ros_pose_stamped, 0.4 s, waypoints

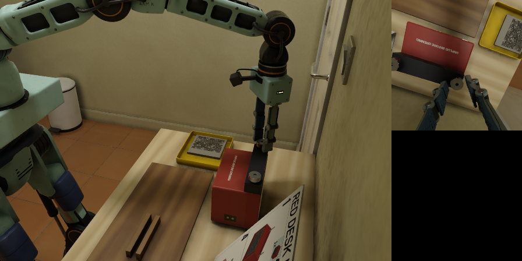R 700 144 176, 0 0 -100, -56 83 0, 40. Base. Camera 745 -616 660, -24 81 -53, 96 29 0
pose: {position: {x: 0.7001, y: 0.1443, z: 0.1760}, orientation: {x: -0.294, y: 0.956, z: 0.001, w: 0.001}}
gripper: {position: 0.0405}
base: {forward: 0.0000, left: 0.0000, turn_left: 0.000}

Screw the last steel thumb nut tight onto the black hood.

pose: {position: {x: 0.7000, y: 0.1447, z: 0.1756}, orientation: {x: -0.661, y: 0.750, z: -0.002, w: 0.002}}
base: {forward: -0.0001, left: -0.0001, turn_left: 0.000}
